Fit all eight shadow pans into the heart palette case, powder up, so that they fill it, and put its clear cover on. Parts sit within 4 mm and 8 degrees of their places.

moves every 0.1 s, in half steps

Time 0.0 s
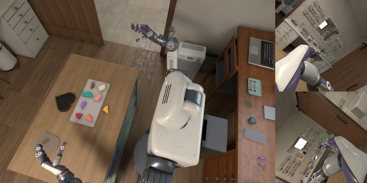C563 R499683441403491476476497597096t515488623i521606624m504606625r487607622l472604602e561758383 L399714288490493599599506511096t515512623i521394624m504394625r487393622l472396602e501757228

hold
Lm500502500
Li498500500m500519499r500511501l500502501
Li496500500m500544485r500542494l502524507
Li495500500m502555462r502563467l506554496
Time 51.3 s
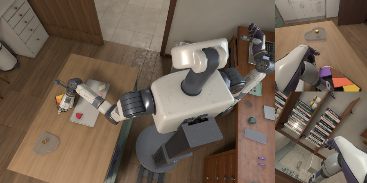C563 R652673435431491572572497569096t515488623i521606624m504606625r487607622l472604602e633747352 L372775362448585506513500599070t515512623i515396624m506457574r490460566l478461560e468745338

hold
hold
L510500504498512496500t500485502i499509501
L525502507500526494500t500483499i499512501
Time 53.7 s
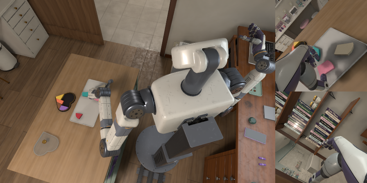C563 R652673435431491572572497569096t515488623i521606624m504606625r487607622l472604602e633747352 L430783384500600500587500451029t516484607i516423608m506457574r490460566l478461559e466739290

hold
hold
hold
L500508500501500502500
L500518500t501495500i501505500
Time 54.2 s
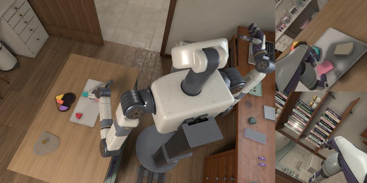C563 R652673435431491572572497569096t515488623i521606624m504606625r487607622l472604602e633747352 L430784384500600500587500451029t516484607i516423608m506457574r490460566l478461559e466739290

L500522500
L498518501
Lt500499499i500502499m500500499
Lt500499500i500501500m500499500
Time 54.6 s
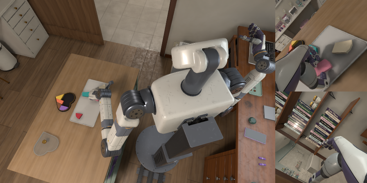C563 R652673435431491572572497569096t515488623i521606624m504606625r487607622l472604602e633747352 L430787384500600500587500451022t517479607i517428608m506457574r490460566l478461559e467739290

Lt499501499i500502499
Lt500498500i500504500
Lt500496500i500505500
Lt501493501m500501500
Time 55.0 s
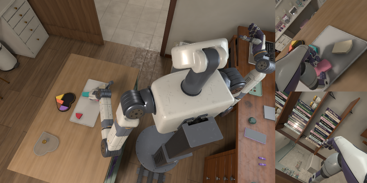C563 R652673435431491572572497569096t515488623i521606624m504606625r487607622l472604602e633747352 L430787384500600500587500451019t517477606i517431607m506456574r490460566l478461559e467739290

Lt501496500i501504500
Lt500500499i500502499
Lt500498498i501505498m500500498r500500498l501500499
L500502500t500495497i501506497m500500497r500500497l501500497
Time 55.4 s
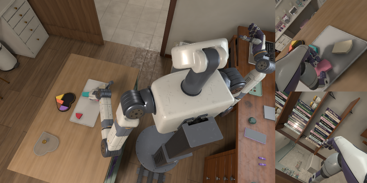C563 R652673435431491572572497569096t515488623i521606624m504606625r487607622l472604602e633747352 L430787384500600500587500451017t517477607i517432608m506457574r490460565l479461559e467739290

Lm500500497
Lm500500497r500500497l501500497
Lm500500497r500500497
Lm500500497l500500498
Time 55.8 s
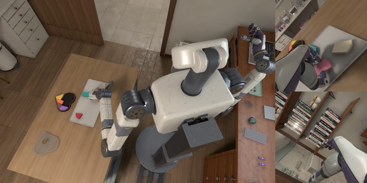C563 R652673435431491572572497569096t515488623i521606624m504606625r487607622l472604602e633747352 L430787384500600500587501451017t517476607i517432608m506457570r490460561l479461556e467739290

Lm500500497r500500497l500500498
hold
L500496500m500500497r500499497l500499498
L497478499
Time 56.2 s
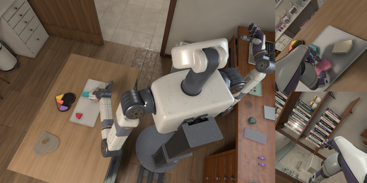C563 R652673435431491572572497569096t515488623i521606624m504606625r487607622l472604602e633747352 L430787384500600500587500451017t517476606i517431608m506457566r491460558l479460553e467739290

L492460497500506500500t499496498m500500497l500499498
L466454490500524500500m500499498r499499499
L437460485500544500500
L418476480500558500500
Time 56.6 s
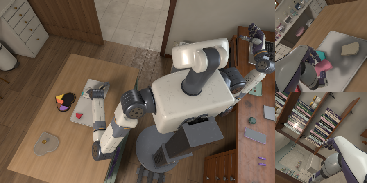C563 R652673435431491572572497569096t515488623i521606624m504606625r487607622l472604602e633747352 L423779383499600500579500438017t517476607i517431608m506456563r490459557l478459551e458732285

L413492478500562500500m500499499r500498499l500499499
L413498478500562500500
L415498479502560499500
L423498482502554499500
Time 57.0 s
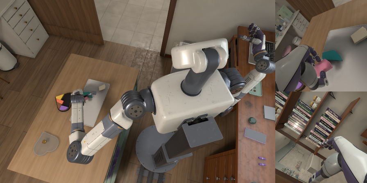C563 R652673435431491572572497569096t515488623i521606624m504606625r487607622l472604602e633747352 L406778378500600500545500411018t517476607i517431608m506455563r490457556l478458551e437709279

L433498484502544499500e424392525
L440500486500540500500e455440527
L442500485500540500500e481486523
L439498484500542500500e497526525
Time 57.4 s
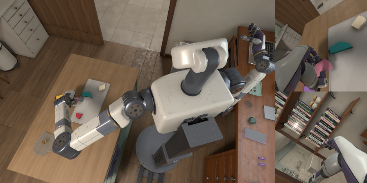C563 R652673435431491572572497569096t515488623i521606624m504606625r487607622l472604602e633747352 L392778375500600500513500401018t517476607i517431608m506455563r490457556l478458551e426695284

L437498485500542500500e509554531
L433502484500548500500
L430506483500554500500
L440516486502546499500
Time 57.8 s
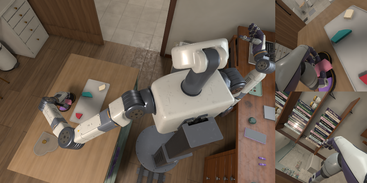C563 R652673435431491572572497569096t515488623i521606624m504606625r487607622l472604602e633747352 L378779372500600500479500402018t517476607i517431608m506455563r490457556l478458551e426704294

L461526490502530499500
L482524494
L495514498499504503500
L499506498
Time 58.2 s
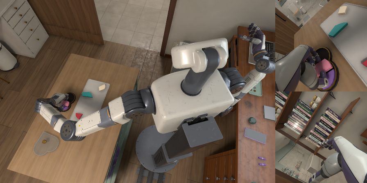C563 R652673435431491572572497569096t515488623i521606624m504606625r487607622l472604602e633747352 L374782371501600501470501405018t517476607i517431608m506455563r490457556l478458551e425708304

hold
hold
hold
L500500500
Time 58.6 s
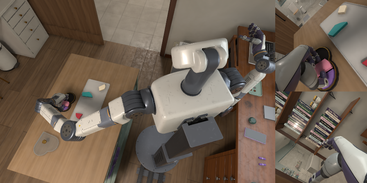C563 R652673435431491572572497569096t515488623i521606624m504606625r487607622l472604602e633747352 L374783371500600501470501405018t517476607i517431608m506455563r490457556l478458551e425708304

L503502501499498498500
L503504501499496498500
L501506502
L500508500
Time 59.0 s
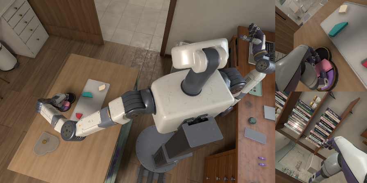C563 R652673435431491572572497569096t515488623i521606624m504606625r487607622l472604602e633747352 L375784371501600500472501404018t517476607i517431608m506455563r490457556l478458551e425708304

L500510500
L499510498
L497506499500502500500
L496502500
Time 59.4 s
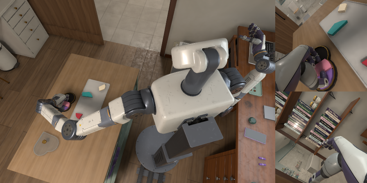C563 R652673435431491572572497569096t515488623i521606624m504606625r487607622l472604602e633747352 L374785371501600500472501404018t517476607i517431608m506455563r490457556l478458551e426709305

L497502499
L499504498
hold
L500502500t500497499i501504499
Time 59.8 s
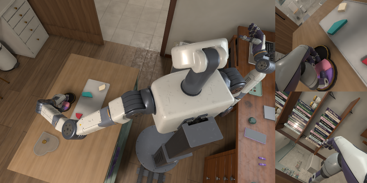C563 R652673435431491572572497569096t515488623i521606624m504606625r487607622l472604602e633747352 L374786371501600500471501404018t517476607i517431608m506455563r490457556l478458551e426710306

Lt500499500i500501500
Lt500502500i500498500
Lt499505501i499496500
Lt499504500i499496500m500500501
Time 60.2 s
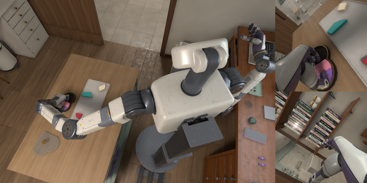C563 R652673435431491572572497569096t515488623i521606624m504606625r487607622l472604602e633747352 L374786371501600500471501404022t516479607i517429608m506455563r490457556l478458551e426710306

Lt500502500m500501505r500500503l500501501
Lt500500499m500501506r500500504l501503503
Li500499500m500500506r500501503l501502505
Lm500500506r500503504
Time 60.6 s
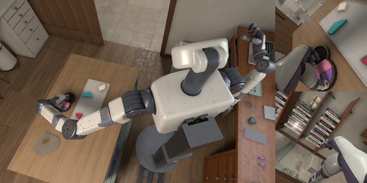C563 R652673435431491572572497569096t515488623i521606624m504606625r487607622l472604602e633747352 L374786371501600500471501404023t516480606i516427608m506456569r490458560l479461554e426710306

Lm500501505r500501504
Ll500499503
Lm500500502r500500503l500500503
Lr500500502
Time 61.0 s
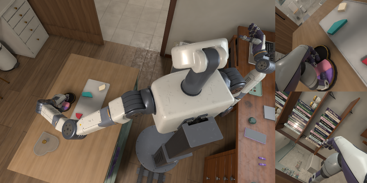C563 R652673435431491572572497569096t515488623i521606624m504606625r487607622l472604602e633747352 L374786371501600500471501404023t516480606i516427608m506456574r490459564l478461558e426710306

L501498502l500500502
L503484503r500501501
L511466506500498500500r500501501
L540466523500492500500
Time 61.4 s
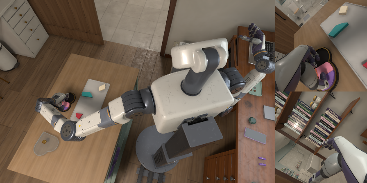C563 R652673435431491572572497569096t515488623i521606624m504606625r487607622l472604602e633747352 L376782372501600500472500404023t516480606i516427608m506456574r490460566l478460559e425708303

L577478544498484501500t500502500i500497499
L599490556498480501500t499506502i499494501e505476448
L606496562501480502500e500474463
L606502562503480501500
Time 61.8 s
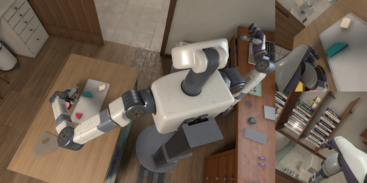C563 R652673435431491572572497569096t515488623i521606624m504606625r487607622l472604602e633747352 L395780383499600499485499401031t515485608i516421609m506456574r490460566l478460559e426703294

L605504560502478499500
L579512545502484499500
L543520525502490499500
L517520510
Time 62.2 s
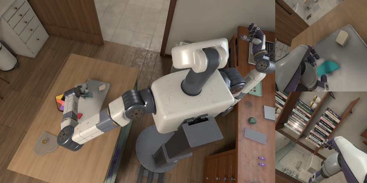C563 R652673435431491572572497569096t515488623i521606624m504606625r487607622l472604602e633747352 L409783391499600500495500400032t515486608i516421609m506456574r490460566l478460559e426703294

hold
hold
L500500500
hold
L500504500
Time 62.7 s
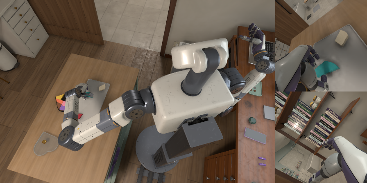C563 R652673435431491572572497569096t515488623i521606624m504606625r487607622l472604602e633747352 L409783391500600500495500400032t515486608i516421609m506456574r490460566l478460559e426704294

L500512500
L500520500499500498500t501495498i501505499
L502520499
L499514498
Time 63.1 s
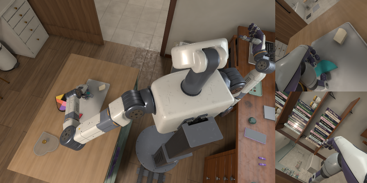C563 R652673435431491572572497569096t515488623i521606624m504606625r487607622l472604602e633747352 L409787391501600500495500400027t516482607i516424608m506456574r490460566l478460559e427706295

L500506500i500501499
Lt500497500i500503499m500500499r500500499l501500499
L500502500t500501500i500501500m500501500r500500501l501501500
Lt500498500i500503500m500500499r500500499l500500499
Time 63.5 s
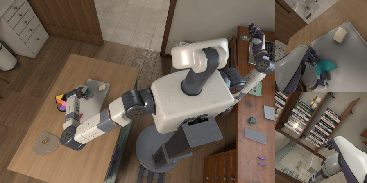C563 R652673435431491572572497569096t515488623i521606624m504606625r487607622l472604602e633747352 L409787391500600500495500400023t516480606i517427607m506456574r490460565l479461559e427707295

Lt501497500i501505500m500500501r500500501l500500501
hold
Li500505500
Lt500499500i500501500
Lt500497499i501503499m500500498r500500498l500500498
Lm500500497r500500497
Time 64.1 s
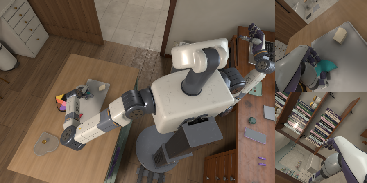C563 R652673435431491572572497569096t515488623i521606624m504606625r487607622l472604602e633747352 L409787391500600500495500400019t517478607i517431608m506456574r490460566l479461560e427707295

Lt500495499i501504499m500500497r500500497l500500497
Lt500496499m500500497r500500497
Li500505499m500500497r500500497l501500498
Lt500495498i501506498m500500497r500500497l501499498
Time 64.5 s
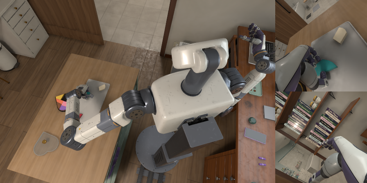C563 R652673435431491572572497569096t515488623i521606624m504606625r487607622l472604602e633747352 L409787391500600500495500400018t517477607i518431608m506456571r490460562l479461557e427707295

L500500500
L498484501t500494498i501507498m500500497r500499497l500500498
L496464500500496500500
L475452497500480500500i501507497m500500497r500499498l500500498
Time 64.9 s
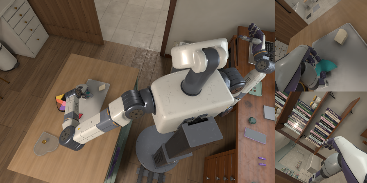C563 R652673435431491572572497569096t515488623i521606624m504606625r487607622l472604602e633747352 L409784391500600500496500400018t517477607i517431608m506456567r490459559l479460554e426704294

L452456494500458500500
L435470490500444500500m500499497r499499498l500499498
L431488490500438500500
L426498489500436500500
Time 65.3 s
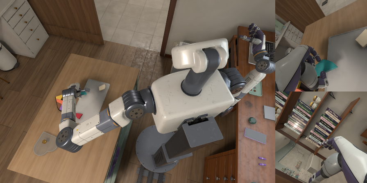C563 R652673435431491572572497569096t515488623i521606624m504606625r487607622l472604602e633747352 L398778389501600500530500405019t517477607i517431608m506455563r490459557l478459552e426702292

L427502491500436500500r500499499l500499499
L427500491499436503500
L428500489499436503500
L428502489498438501500
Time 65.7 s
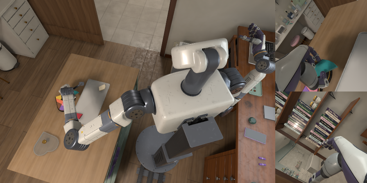C563 R652673435431491572572497569096t515488623i521606624m504606625r487607622l472604602e633747352 L383778387500600500569500427019t517477607i517431608m506455563r490458556l478458551e431712294

L429506490500438500500
L444516495500452500500
L466526497499468503500
L484526498498484501500
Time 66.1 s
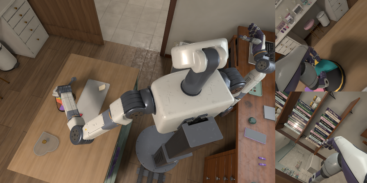C563 R652673435431491572572497569096t515488623i521606624m504606625r487607622l472604602e633747352 L371781386501600501589500455019t517477607i517431608m506455563r490458556l478458551e433719302

L496518500
hold
hold
L500500500
hold
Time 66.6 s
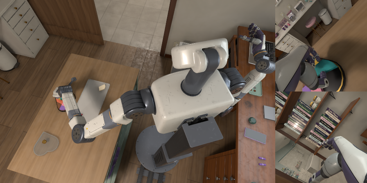C563 R652673435431491572572497569096t515488623i521606624m504606625r487607622l472604602e633747352 L371783386500600500590500457019t517477607i517431608m506455563r490458556l478458551e434721304

hold
L500500500501502502500
L500502500
L500504500501502502500
L500506500500502500500
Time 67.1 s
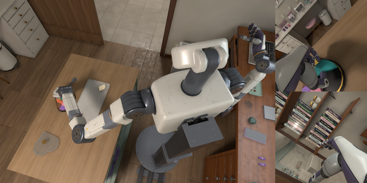C563 R652673435431491572572497569096t515488623i521606624m504606625r487607622l472604602e633747352 L370783386499600501590501456019t517477607i517431608m506455563r490458556l478458551e434721303

L500508500
L500508500
L500508500
L499504498
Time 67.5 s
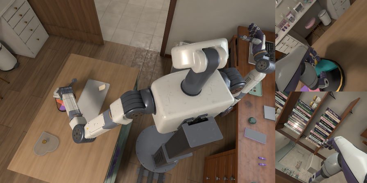C563 R652673435431491572572497569096t515488623i521606624m504606625r487607622l472604602e633747352 L370785386500600500589501455019t517477607i517431608m506455563r490458556l478458551e435721304

L497502497500502500500
L497502497
L499504498
hold
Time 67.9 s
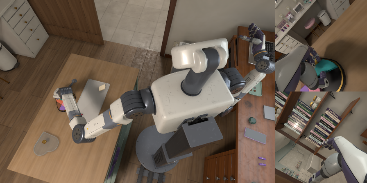C563 R652673435431491572572497569096t515488623i521606624m504606625r487607622l472604602e633747352 L370786385500600500589500454019t517477607i517431608m506455563r490458556l478458551e434721304

L500502500t500496499i501504499
Lt500499500i500501500
Lt500502500i500498500
Lt499504500i499496500
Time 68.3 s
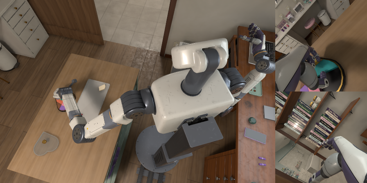C563 R652673435431491572572497569096t515488623i521606624m504606625r487607622l472604602e633747352 L370786385500600500589500454019t517477607i517431608m506455563r490458556l478458551e435721304

Lt499505500i499494500m500500501
Lt499503500m500501505r500502503l500500503
Lm500500506r500502506l501502505
Lt500500499i500500499m500500506r500501505l500501503
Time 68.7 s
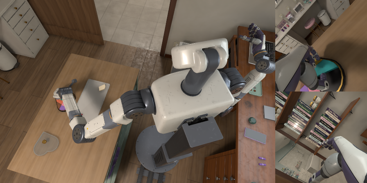C563 R652673435431491572572497569096t515488623i521606624m504606625r487607622l472604602e633747352 L370786385500600500589501454026t516482607i516425608m506456568r490460560l478460555e435721304

Lm500500506r500500503l501502505
Lm500501505r500500502
Lr500500502
Lr500500502l500500502
Lr500500502
Lr500500502
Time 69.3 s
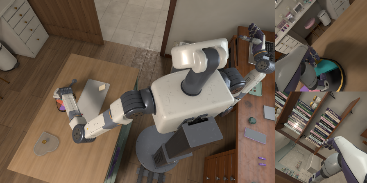C563 R652673435431491572572497569096t515488623i521606624m504606625r487607622l472604602e633747352 L370786385500600500589501454025t516482606i517426607m506457574r490460564l478461559e435721304

L507484501r500500502
L515466505500504500500
L550466516500512500500
L589480528500524500500t500502501i500496500
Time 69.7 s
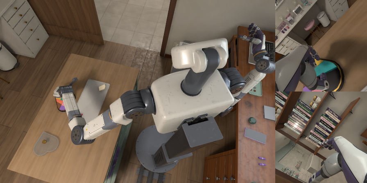C563 R652673435431491572572497569096t515488623i521606624m504606625r487607622l472604602e633747352 L374781387499600501587501451025t516482606i517426607m506457574r490460566l478461560e434720301

L616494534500530500500t499503501i499496500
L619498537500532500500t500503501
L619500537499530498500
L617500538499530498500e508508494
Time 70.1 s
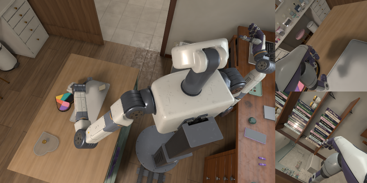C563 R652673435431491572572497569096t515488623i521606624m504606625r487607622l472604602e633747352 L398780394499600500575501434030t516485607i516422607m506457574r490460566l478461560e438722297

L619502537499532498500
L619502537499532498500
L622502538499532498500
L619502537500530500500
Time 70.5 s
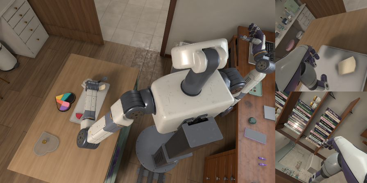C563 R652673435431491572572497569096t515488623i521606624m504606625r487607622l472604602e633747352 L423780401500600500559500419031t516485607i516422607m506457574r490460566l478461560e440725298

L587512527500524500500
L550522516
L518520506501506497500
L505510502
